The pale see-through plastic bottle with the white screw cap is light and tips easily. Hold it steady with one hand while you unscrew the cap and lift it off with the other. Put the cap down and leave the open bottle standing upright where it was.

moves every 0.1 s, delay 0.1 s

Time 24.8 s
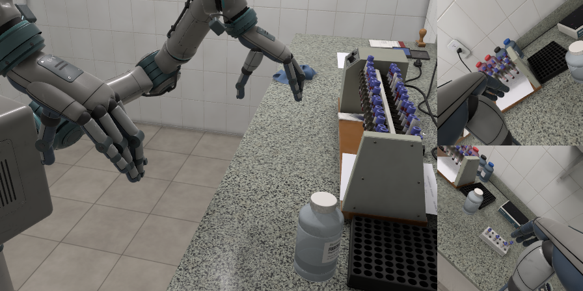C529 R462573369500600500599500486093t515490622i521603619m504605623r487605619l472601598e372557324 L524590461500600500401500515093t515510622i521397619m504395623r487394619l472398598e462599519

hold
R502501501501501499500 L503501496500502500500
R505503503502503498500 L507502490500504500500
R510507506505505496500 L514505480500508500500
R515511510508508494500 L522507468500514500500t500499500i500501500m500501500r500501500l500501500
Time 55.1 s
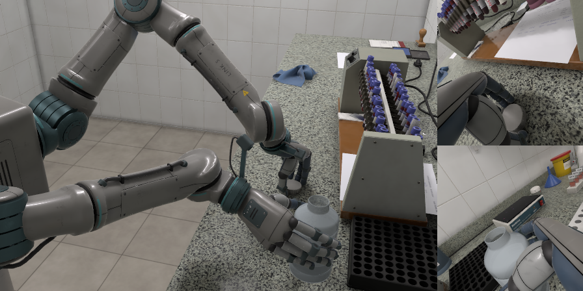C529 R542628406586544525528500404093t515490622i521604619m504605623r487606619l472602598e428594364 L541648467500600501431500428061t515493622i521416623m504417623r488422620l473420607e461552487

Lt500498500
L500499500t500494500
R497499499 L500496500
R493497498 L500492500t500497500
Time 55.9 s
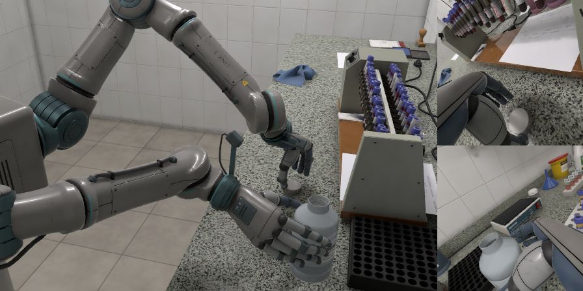C529 R534624404586544525528500404093t515490622i521604619m504605623r487606619l472602598e425587357 L542640467500600500431500428060t515490622i521415623m504415623r488415620l473414605e456549488

R473480497 L499468500e479476468
R475478500 L499467499e478477463
R477476503 L500467499500501500500e480482466
R479476506 L500468500e482486470
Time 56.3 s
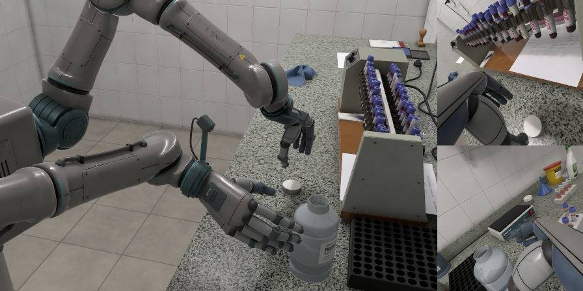C529 R523615404586544525528500404093t515490622i521604619m504605623r487606619l472602598e420579351 L541625467500600501430500428060t515490622i521415623m504415623r488415620l473414605e447540474

R484480507 L500474501e487491478
R490487505 L500483500e492495486
R495493503 L501492500e496498492
L501497500
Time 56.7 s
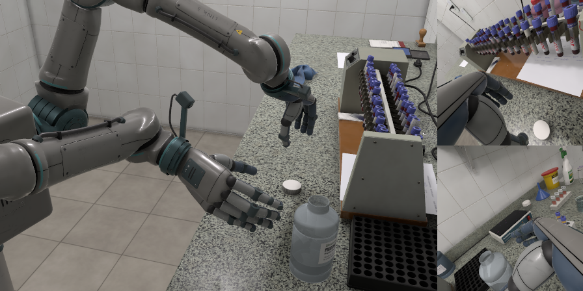C529 R516607406586544525528500404093t515490622i521604619m504605623r487606619l472602598e418574351 L541616467500600500430500429060t515490622i521415623m504415623r488415620l473414605e443537467

hold
hold
hold
hold
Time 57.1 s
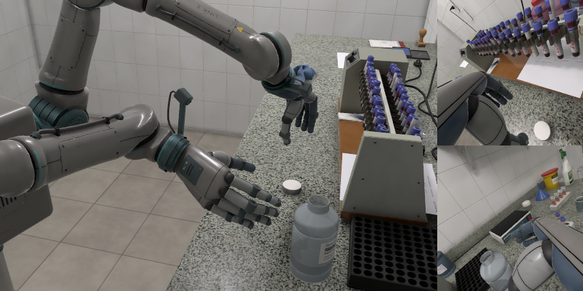C529 R516607406586544525528500404093t515490622i521604619m504605623r487606619l472602598e418574351 L541615467500600500430500429060t515490622i521415623m504415623r488415620l473414605e443537467

hold
hold
hold
hold
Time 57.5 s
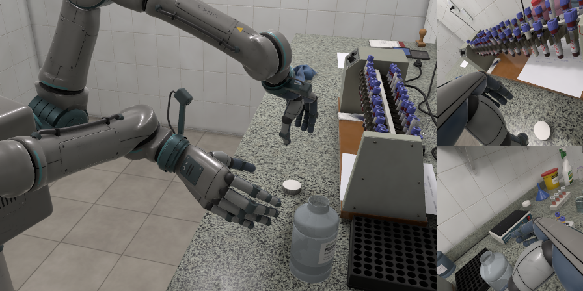C529 R516607406586544525528500404093t515490622i521604619m504605623r487606619l472602598e418574351 L541615467500600500430500429060t515490622i521415623m504415623r488415620l473414605e443537467

hold
hold
hold
hold
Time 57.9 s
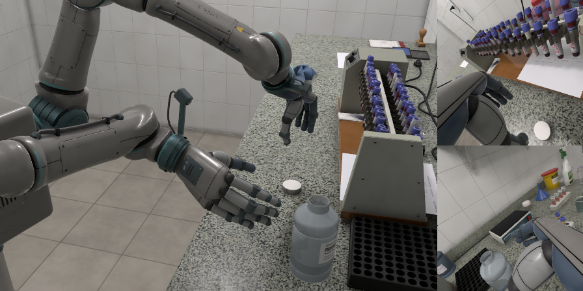C529 R516607406586544525528500404093t515490622i521604619m504605623r487606619l472602598e418574351 L541615467500600500430500429060t515490622i521415623m504415623r488415620l473414605e443537467

done
